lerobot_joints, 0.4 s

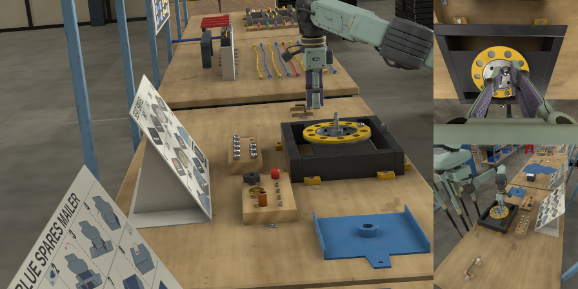R joints -45 110 75 109 66 96 -68, 651 -108 159, 1 0 -100, 0 -100 0, 18. Torso joints 618. Base. Camera 856 1699 614, 4 -96 -29, -100 -1 -9
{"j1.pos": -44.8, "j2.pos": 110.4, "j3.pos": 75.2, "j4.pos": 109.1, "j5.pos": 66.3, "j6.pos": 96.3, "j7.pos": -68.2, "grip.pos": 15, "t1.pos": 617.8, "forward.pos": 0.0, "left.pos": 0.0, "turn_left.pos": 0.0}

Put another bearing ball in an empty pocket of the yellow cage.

{"j1.pos": -56.2, "j2.pos": 109.9, "j3.pos": 66.8, "j4.pos": 125.9, "j5.pos": 60.0, "j6.pos": 96.0, "j7.pos": -75.3, "grip.pos": 0, "t1.pos": 617.6, "forward.pos": 0.0, "left.pos": 0.0, "turn_left.pos": 0.0}
